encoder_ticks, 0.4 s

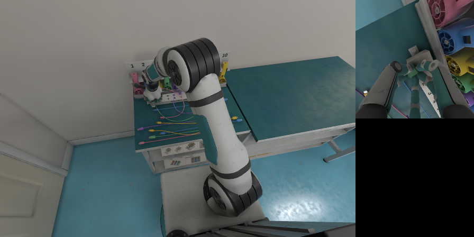R joints -21 38 96 -4 32 103, 649 217 46, 24 5 -97, 19 -98 0, 13, tips 0 -15 146, 18 -5 146, 7 12 146, -7 12 146, -24 -8 146. Torso joints 622. Base. Head -10 56. Camera 13 176 756, 55 -10 -83, -17 -99 0
1809,2479,3140,2002,2416,3223,13,0,-15,146,18,-5,146,7,12,146,-7,12,146,-24,-8,146,622,0,0,2048,1936,2682

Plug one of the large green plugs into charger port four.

1809,2479,3141,2002,2415,3223,47,0,-31,147,31,-10,146,19,25,146,-19,26,146,-29,-10,147,622,0,0,2048,1936,2682
